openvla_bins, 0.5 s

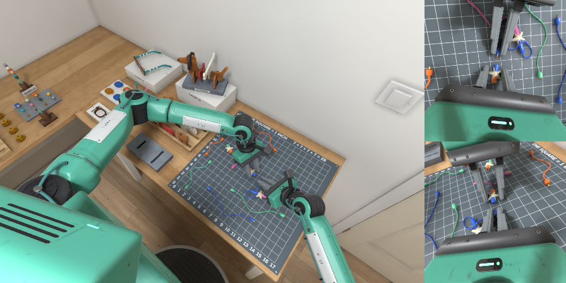R 190 150 875, -47 -22 85, 80 -52 31, 10. L 158 115 901, 27 77 58, -81 50 -30, 30. Base. Camera 1637, -3 -55 -83

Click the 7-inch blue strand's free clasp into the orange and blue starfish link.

128 124 122 128 128 128 1 127 124 124 128 128 128 1 128 128 128
